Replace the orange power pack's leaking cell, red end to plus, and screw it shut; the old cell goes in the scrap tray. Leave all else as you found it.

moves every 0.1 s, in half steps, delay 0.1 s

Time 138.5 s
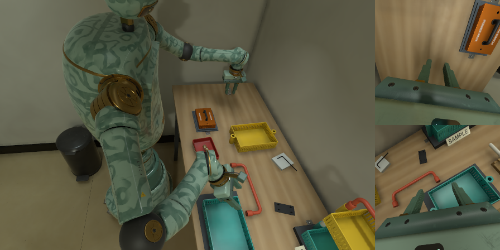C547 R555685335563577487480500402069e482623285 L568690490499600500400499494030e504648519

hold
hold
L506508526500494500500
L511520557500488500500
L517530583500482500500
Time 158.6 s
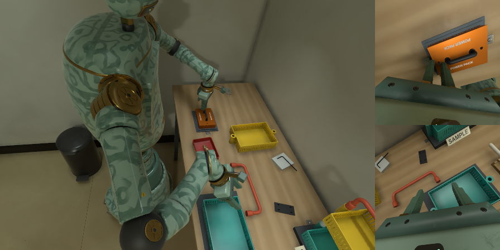C547 R556685335563577487480500402069e482623285 L532708476500600500465500406017e487648532

L500498500501378502500
L499498498500378500500
L497500499498380501500
L498500501499380503500e495508498
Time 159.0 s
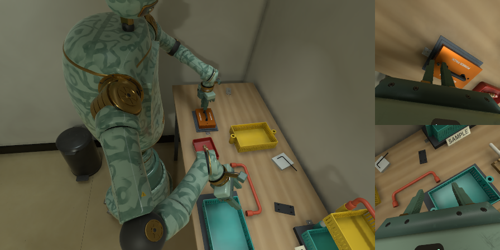C547 R556685335563577487480500402069e482623285 L532707476500600500552500414017e487649531

L501500502499378503500
L500498500501380502500
L498498501501382502500
L499500498501382502500e496508495
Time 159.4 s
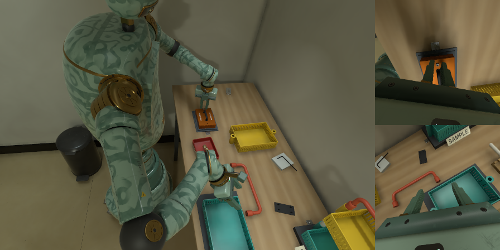C547 R556685335563577487480500402069e482623285 L532707476500600500599500487017e486650531

L500500500499380503500
L500500500499380503500
L500500500501380502500
L498500501501380502500e496506495
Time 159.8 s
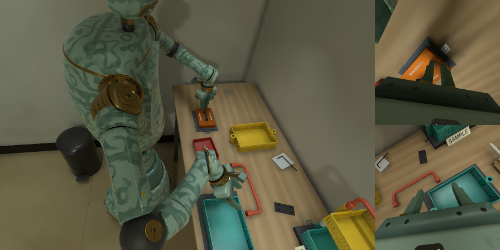C547 R556685335563577487480500402069e482623285 L532708476500600500572500569017e486651531

L498498501499380503500
L498498501498380501500
L500500500501378502500
L500500500501380502500e497508495
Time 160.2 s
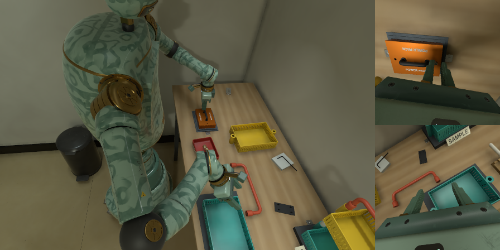C547 R556685335563577487480500402069e482623285 L532707476500600500490500600017e485651530

L499500498501380502500
L498500496498382501500
L500500496498380501500
L500504496501406502500e496510491
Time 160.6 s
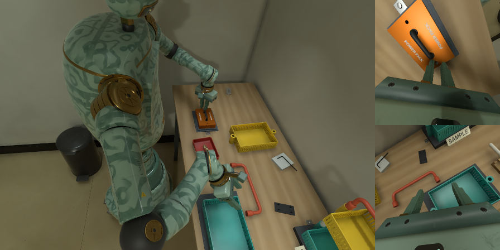C547 R556685335563577487480500402069e482623285 L532708476500600500416500555017e485652529

L501512497501454502500
L500512500500488500500
L498506501
L498502501500502500483
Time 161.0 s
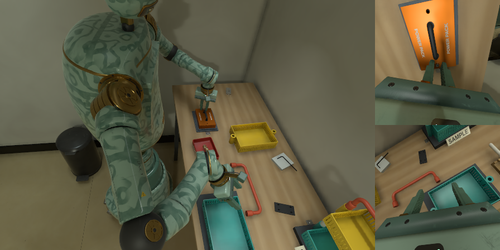C547 R556685335563577487480500402069e482623285 L533710475500600500403500526017e484654528

hold
hold
hold
L500498500499526498500
L500498500499574498500
